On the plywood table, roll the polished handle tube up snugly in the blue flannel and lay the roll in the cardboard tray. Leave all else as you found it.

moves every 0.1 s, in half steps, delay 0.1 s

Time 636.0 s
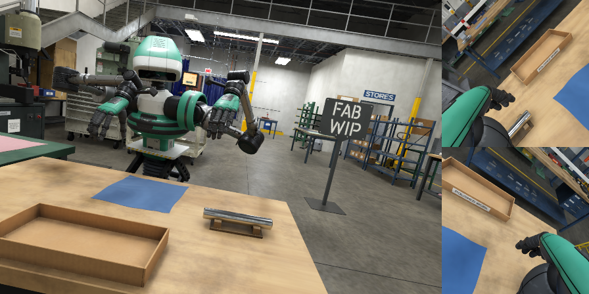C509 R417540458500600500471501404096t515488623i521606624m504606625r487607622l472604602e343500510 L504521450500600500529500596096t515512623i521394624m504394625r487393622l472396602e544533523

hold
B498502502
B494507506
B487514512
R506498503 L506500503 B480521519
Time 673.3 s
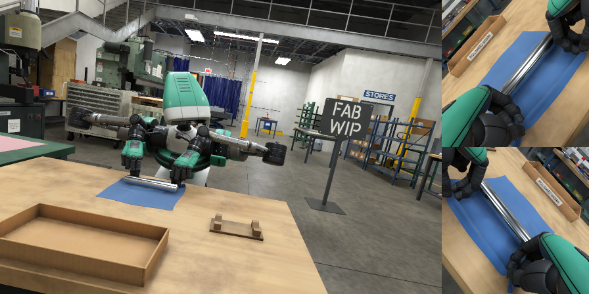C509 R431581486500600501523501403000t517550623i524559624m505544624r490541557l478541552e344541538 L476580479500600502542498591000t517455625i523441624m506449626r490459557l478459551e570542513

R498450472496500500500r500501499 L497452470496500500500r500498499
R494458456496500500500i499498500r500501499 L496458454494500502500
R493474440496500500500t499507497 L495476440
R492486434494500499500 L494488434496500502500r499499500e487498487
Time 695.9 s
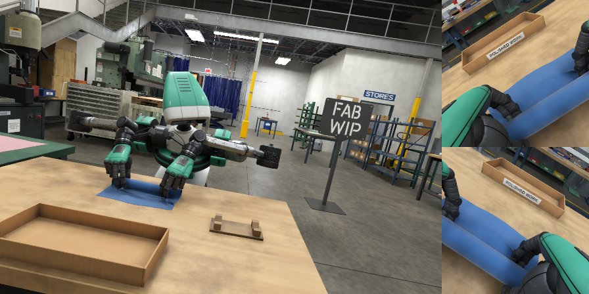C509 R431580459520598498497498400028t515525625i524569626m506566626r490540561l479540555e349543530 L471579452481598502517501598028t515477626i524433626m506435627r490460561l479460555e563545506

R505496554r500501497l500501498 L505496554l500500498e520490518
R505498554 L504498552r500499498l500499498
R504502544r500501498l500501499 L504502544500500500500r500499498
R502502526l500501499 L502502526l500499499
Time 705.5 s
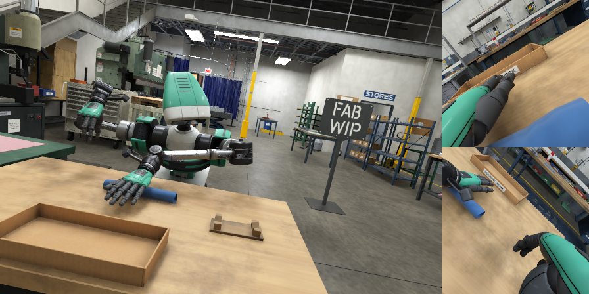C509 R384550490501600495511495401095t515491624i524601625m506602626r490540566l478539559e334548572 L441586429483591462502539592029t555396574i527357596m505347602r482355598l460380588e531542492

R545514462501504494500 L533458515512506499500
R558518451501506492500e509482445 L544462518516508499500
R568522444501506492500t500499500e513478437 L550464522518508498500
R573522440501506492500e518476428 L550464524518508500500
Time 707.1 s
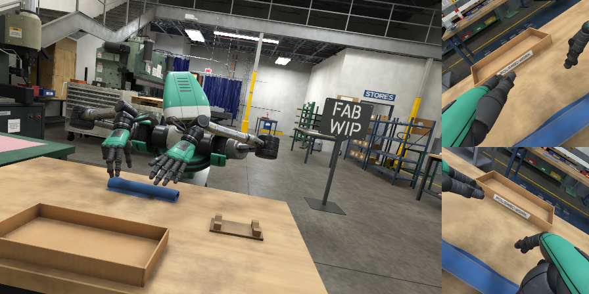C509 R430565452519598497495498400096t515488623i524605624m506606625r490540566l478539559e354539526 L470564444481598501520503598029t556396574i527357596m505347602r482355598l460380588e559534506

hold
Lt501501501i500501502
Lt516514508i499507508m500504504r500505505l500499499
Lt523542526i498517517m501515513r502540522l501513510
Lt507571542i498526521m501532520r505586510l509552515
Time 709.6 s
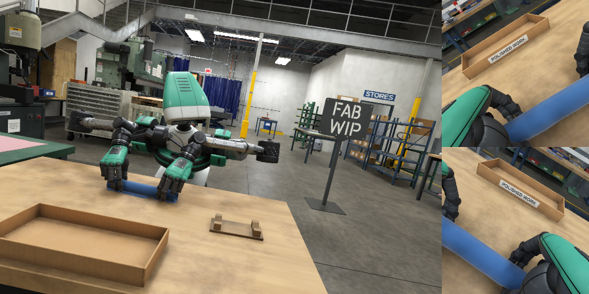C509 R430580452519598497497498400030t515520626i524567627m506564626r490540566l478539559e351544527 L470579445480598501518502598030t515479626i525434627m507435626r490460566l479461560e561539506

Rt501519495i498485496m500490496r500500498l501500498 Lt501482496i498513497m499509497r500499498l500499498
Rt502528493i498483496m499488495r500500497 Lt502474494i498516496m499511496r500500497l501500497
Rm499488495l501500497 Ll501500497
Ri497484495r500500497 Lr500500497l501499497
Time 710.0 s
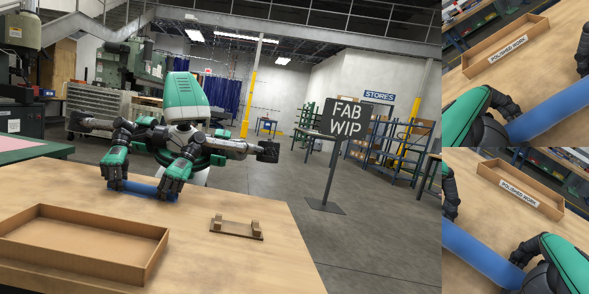C509 R430580452519598497497498400029t515520625i525565627m507563626r490540564l479539558e351544527 L470579445480598501518502598029t515480625i524435627m506437626r490460564l478461558e561539506

Rr500500497l501500498 Lr500500497l501499497
Rl500500498
Rr500500497l500500498 Lt501476494i498514496r500500497l500500498
Rl500500498 Ll500500498
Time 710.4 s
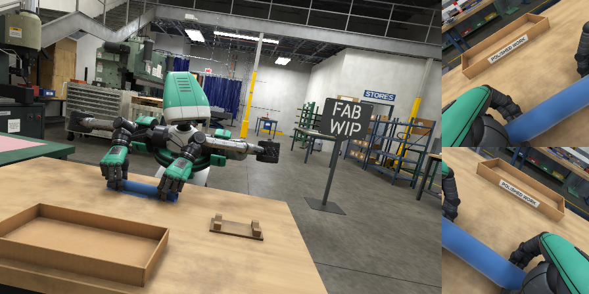C509 R430580452519598497497498400029t515520625i524565627m506562626r491540561l479539555e351544527 L470579445480598501518502598028t515480625i524436627m506437626r490460561l479460554e561539506

Rr500501497l500501498 Lt501477495i498513496m500509497r500499497l500500498
Rl500501498 Lt501476494i498514496m500510496l500499498
Lt502474494i498515496r500499498
Rr499501498l500501499 Lt502472492i498516495m499512495r500499499
R500486500l500501499 L500486500r500499499l500499499
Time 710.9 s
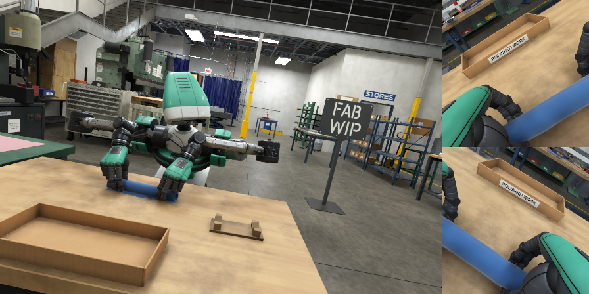C509 R430580452519598497497498400029t515520625i524565627m506562626r491541557l479540552e351544527 L470579445480598501518502598028t515480625i525436627m507437626r490459557l478459552e561539506

R500466502r499501499 L500466500r500499499
R500438502r500502499l500501499 L500440500r499499499
R500418502 L500420502r499498499
R500412502 L500414502e488466501
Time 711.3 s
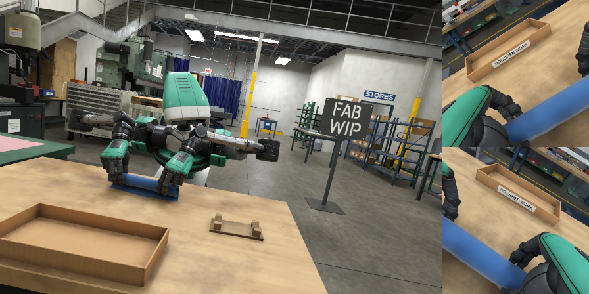C509 R430572452519598497497498400028t515520625i524565627m506562626r490543556l478542551e352542527 L470572445480598502518502598027t516479625i525436627m506437626r490458556l478458551e561538506

R500420502e508478497 L500420500e486466501
R500444500e508480497 L500444500500502498500
R500476500e506488498 L500474502
hold
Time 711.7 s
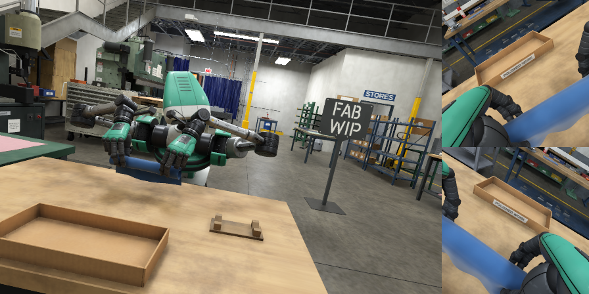C509 R430559453519598497497498400029t515520625i524565627m506562626r490543556l478542551e354537526 L470558445480598502518502598027t516479625i525436627m506438626r490457556l478458551e558532506

L500498500
R500496502
hold
hold
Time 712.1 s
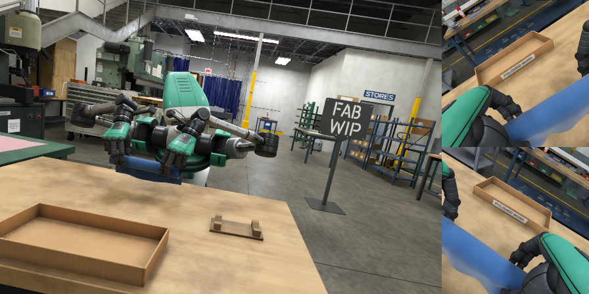C509 R430559452519598497497498400028t515520625i524564627m506562626r490543556l478542551e354536526 L470558445480598502518502598027t516479625i525436627m506438626r490457556l478458551e558532506

hold
R500498502
hold
hold
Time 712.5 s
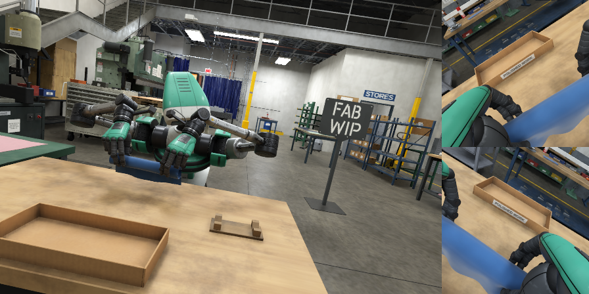C509 R430559452519598497497498400028t515520625i524565627m506562626r490543556l478542551e354536526 L470558445480598502518502598027t516479625i525436627m506438626r490457556l478458551e558532506

hold
hold
hold
hold
Lt501473493 B503500500
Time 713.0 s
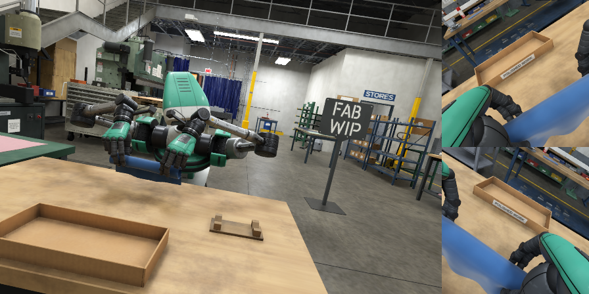C509 R430559452519598497497498400028t515520625i524565627m506562626r490543556l478542551e354536527 L470558445480598502518502598027t516479625i525436627m506438626r490457556l478458551e558532506

B508499500
B516499501
B522498501
B528498501
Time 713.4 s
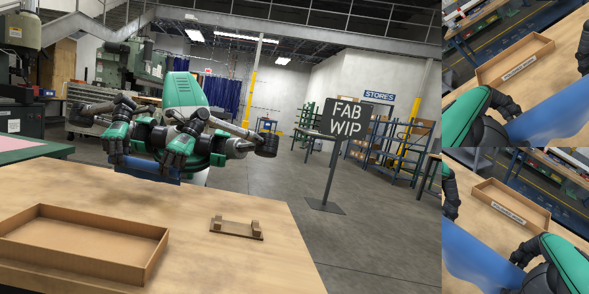C509 R430558449519598497497498400028t515520625i524565627m506562626r490543556l478542551e354536524 L470558442480598501518502598027t516479625i525436627m506438626r490457556l478458551e558532503

B531497502
B533498502
B533498502
B532498501
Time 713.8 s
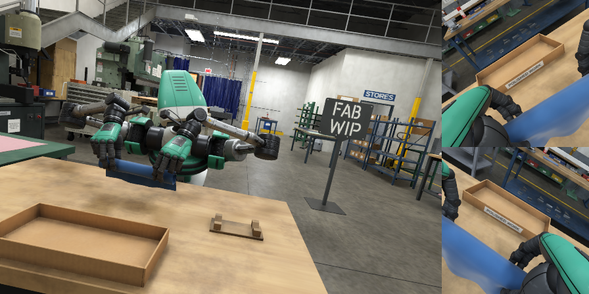C509 R428559436519598497497498400028t515520625i524565627m506562626r490543556l478542551e352536511 L468558429480598502518502598027t516479625i525436627m506438626r490457556l478458551e556532492

B528497501
B523498501
L498496504500500500500 B516499501
B509500501
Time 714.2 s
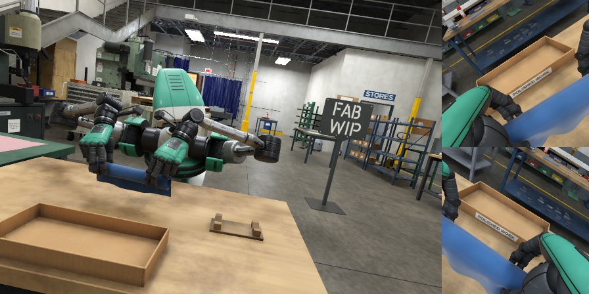C509 R427559425519598498498498400028t515520625i524565627m506562626r490543556l478542551e350536500 L467558418481598502517502598027t516479625i525436627m506438626r490457556l478458551e554532481

hold
hold
hold
hold
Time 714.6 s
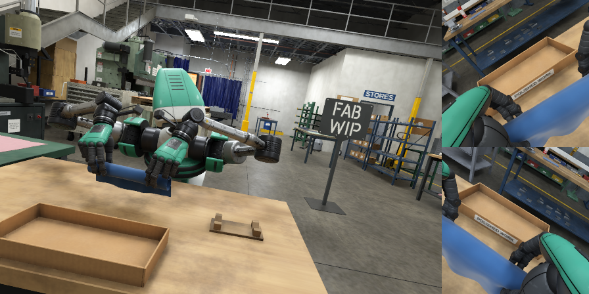C509 R427559424519598497498498400028t515520625i524564627m506562626r490543556l478542551e350536497 L467558417480598501517502599027t515479625i525436627m506438626r490457556l478458551e554532479

hold
hold
hold
hold
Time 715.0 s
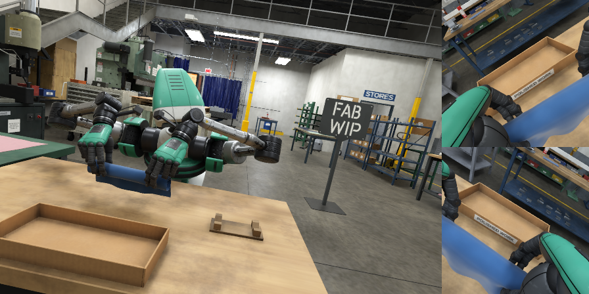C509 R427559424519598498498498400028t515520625i524564627m506562626r490543556l478542551e350536497 L467558417480598502517502599027t515479625i525436627m506438626r490457556l478458551e554532479

hold
R498498472 L498498472
R495498442498500500500 L495498442498502500500
R495500416496500500500 L493500416
R494500408 L494500406496500500500
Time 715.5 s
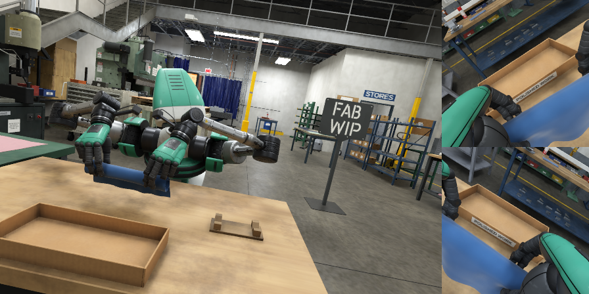C509 R427558419519598497498498400028t515520625i524564627m506562626r490543556l478542551e352536495 L467558412480598501517502598027t515479625i525436627m506438626r490457556l478458551e552533477

R494498404496500500500 L492496402e449502472
R494496404 L492496404494500501500e444498473
R494498404494500501500 L492496402
R494496404 L492496402494502501500
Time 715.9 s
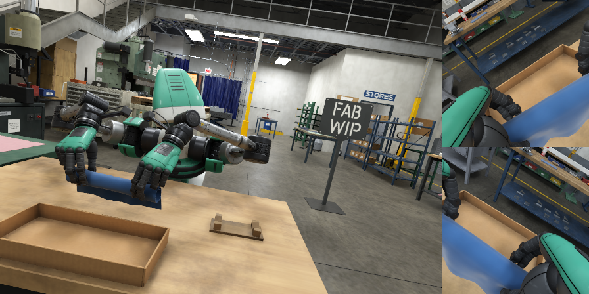C509 R425559400519598496498496400028t516520625i524564627m506562626r490543556l478542551e361537487 L465558393480598500517504598027t515479625i525436627m506438626r490457556l478458551e541533471

R494498406494502501500 L492498404
R494496410494502501500 L492496406494502501500
R495496420 L493496418
R497496436 L492496434
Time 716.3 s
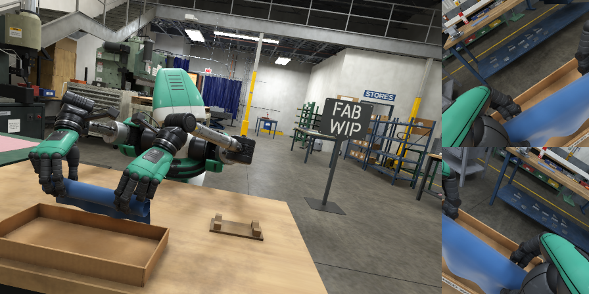C509 R424559381519598493497494400028t516520625i524564627m506562626r490543556l478542551e374537480 L464558373480598498519506598027t515479625i525436627m506438626r490457556l478458551e525535465

R499496464496500500500 L495498464496500500500
L497498488
hold
hold
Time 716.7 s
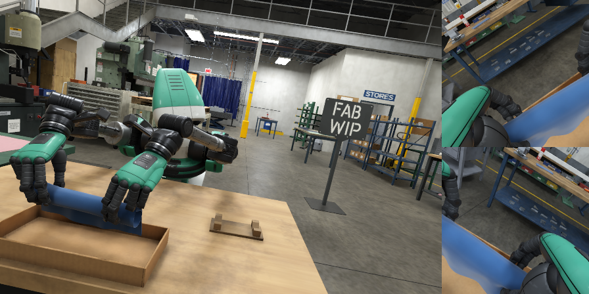C509 R423559372519598492497493400028t516520625i524564627m506562626r490543556l478542551e383537476 L463558365480598496519507598027t515479625i525436627m506438626r490457556l478458551e511536464

hold
L498498500
hold
hold
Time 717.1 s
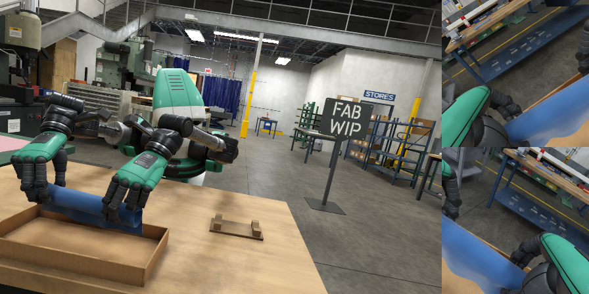C509 R423559372518598491497492400028t516520625i524564627m506562626r490543556l478542551e383537476 L463558364480598496518508598027t515479625i525436627m506438626r490457556l478458551e512536464

hold
R498516480496492500500 L497514492496492500500
R497534460492486501500 L498534482494486502500
R498552456494486501500 L498552478494488501500
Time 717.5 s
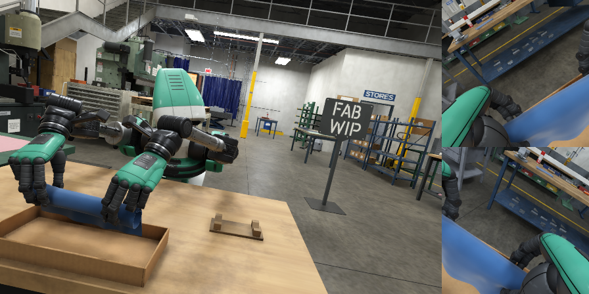C509 R423560370518598490500490400028t516520625i524564626m506562626r490543556l478542551e384537476 L463559363480598493515510598027t515479625i525436627m506438626r490457556l478458551e512536464

R501552468496490500500 L500554480496492500500
R502552496 L500550502e528516496
R502546522500498500500 L500546526502498500500e554510503
R503542540 L502542542e569504506
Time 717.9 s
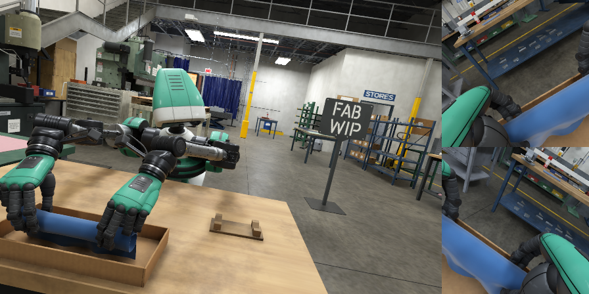C509 R423571365519598489505488401028t516520625i524564626m506562626r490543556l478542551e389543474 L463570361480598490510512599027t515479625i525436627m506438626r490457556l478458551e514541463

R504536544504500500500 L502536546e563510505
R506526542 L504526542504502500500e551504510
R505514536 L503514536
R502504524502498498500 L502502522
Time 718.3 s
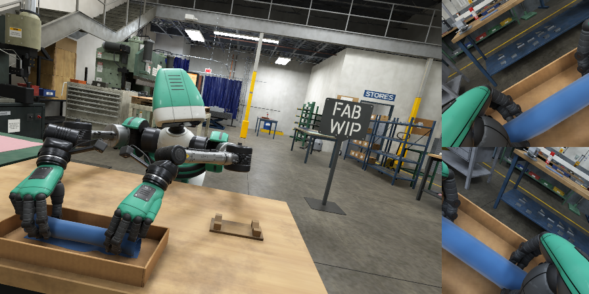C509 R423578373519598491505490401028t515520625i524564626m506562626r490543556l478542551e376547477 L464577369480598492510510599027t515479625i525436627m506438626r490457556l478458551e526542464

hold
hold
hold
hold
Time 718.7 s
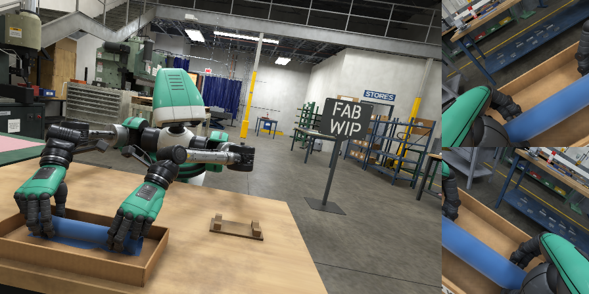C509 R423579375520598492505490401028t515520625i524564626m506562625r490543556l478542551e373547478 L464578371480598493510509599027t515479625i525436627m506438625r490457556l478458551e529542465

R502498502500500500500 Lm500510496
Rt501519496i499492498m500496498r500499502l500499501 Lt501481496i498507497m500504498r500501502l500501501
Rt500505498i500506499m500509499r500498506l501498505 Lt500496499i499494499m500491500r500501503l501501503
Rt500494499i500514499m500518500r500499506l501497506 Lt500506500i499487499m500484500r500502508l501503506
Rt500491500i500515499m500518500r500498508l501498507 Lt500509500i499485499m500483500r500501505l501502507
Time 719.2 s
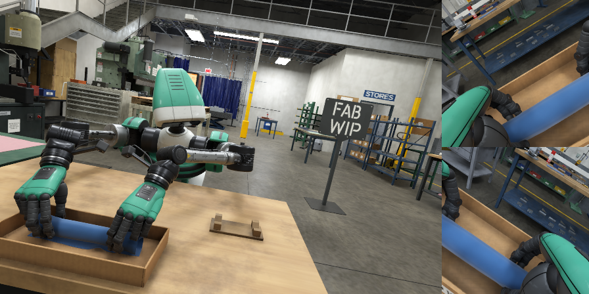C509 R424579375520598492505491401030t515522624i524568626m506566625r490542559l478540554e373547478 L464578371481598493510509599030t515478625i525432626m506433626r490458558l478459553e529542465

Rt500489500i500513499 Lt500511500i499487499
Rt500495500i500505500m500504500l500500502 Lt500505500i499494500m500495500r500500502
Rt500499500l500500501 Li500499500r500500502l500500502
Rt500501500i500498500r500500501 Lt500499500
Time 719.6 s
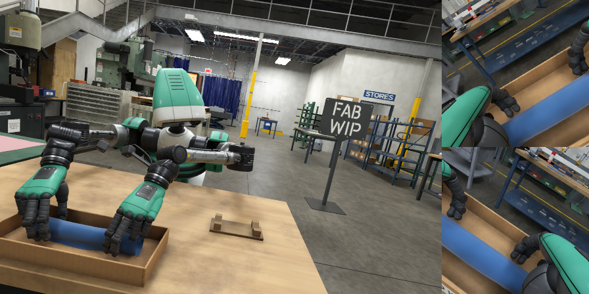C509 R424579375520598492505491401054t515512624i524582625m506581625r490540565l479539559e373547478 L464578371480598493510509599054t515488625i523418625m506419626r490459563l479461559e529542465

Lm500501500r500500502
R498494500 L500496500i500501500
R498476500 L500478500r500501501
R500454502 L500456502r500501501
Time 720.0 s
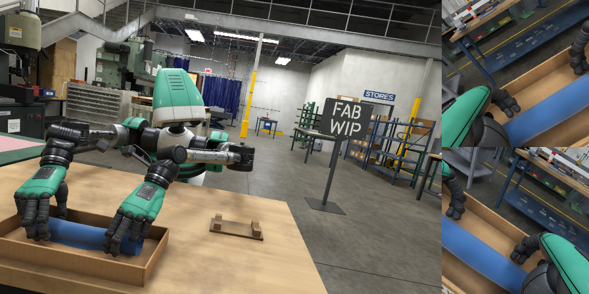C509 R423578375520598492505491401053t515513624i524580625m506581625r490540566l479539559e373547478 L464577371481598493510509599052t515487625i524419625m506420626r490459565l478461560e529542465

R499430506 L504428506
R495412512 L507414511
R484406527 L516406525
R473408542 L527410540e532458519
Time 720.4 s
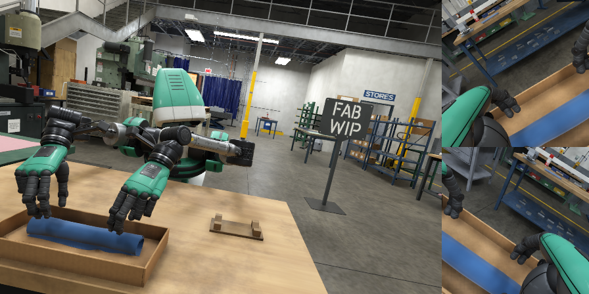C509 R423564376520598492505490401053t515513624i524580625m506581625r490540566l479539559e375542478 L465563372480598493510509599052t515487625i524420625m506420626r490460566l478461560e528537465

R463418555 L539416555
R461426561 L543426561
R463438557 L541440557
R470452547 L532452545
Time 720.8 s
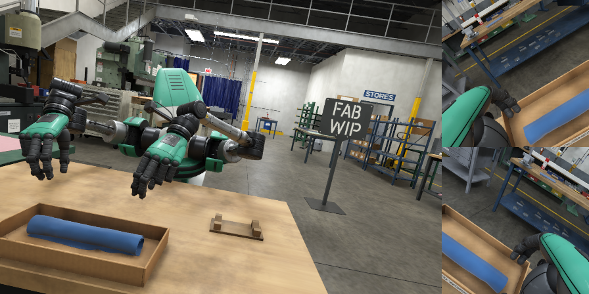C509 R416548387520598491505490401053t515513624i524580625m506581625r490540566l479539559e367536484 L472548383480598492510510599052t515487625i524420625m506420626r490460566l478461560e537530470

R482472528 L518472527
hold
hold
hold
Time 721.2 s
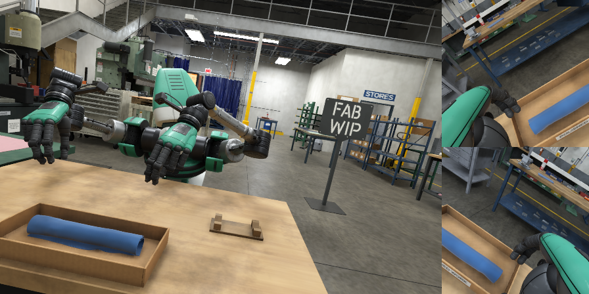C509 R413544392520598492505490401053t515513624i524580625m506581625r490540566l479539559e362534487 L475543387480598493510509599052t515487625i524420625m506420626r490460566l478461560e542528473

L500498502
hold
hold
hold
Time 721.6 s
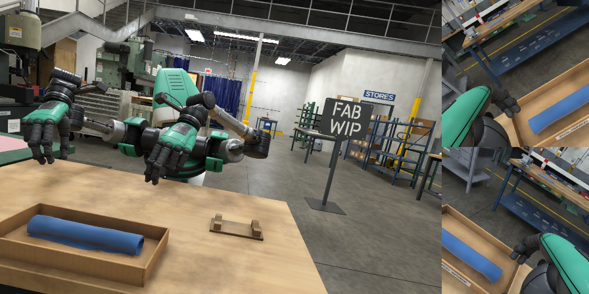C509 R413544392520598492505491401053t515513624i524580625m506581625r490540566l479539559e362534487 L475543387480598493510509599052t515487625i524420625m506420626r490460566l478461560e542528473

hold
hold
hold
hold
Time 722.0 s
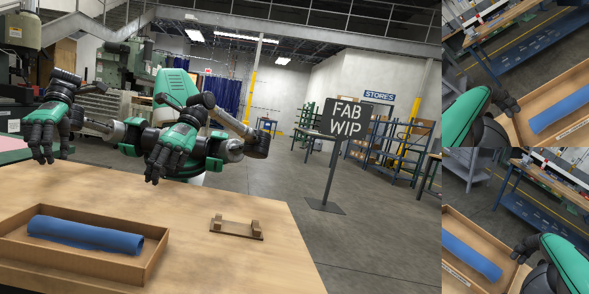C509 R413544392520598492505491401053t515513624i524580625m506581625r490540566l479539559e362534487 L475543387480598493510509599052t515487625i524420625m506420626r490460566l478461560e542528473

hold
hold
hold
hold
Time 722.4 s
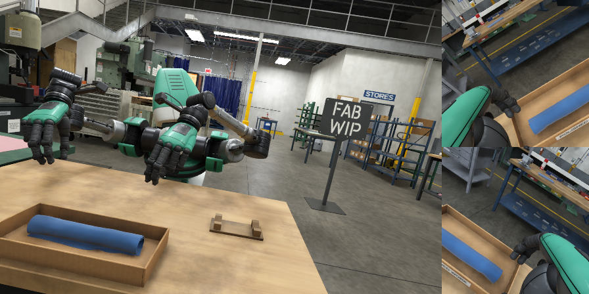C509 R413544392520598492505491401053t515513624i524580625m506581625r490540566l479539559e362534487 L475543387480598493510509599052t515487625i524420625m506420626r490460566l478461560e542528473

done
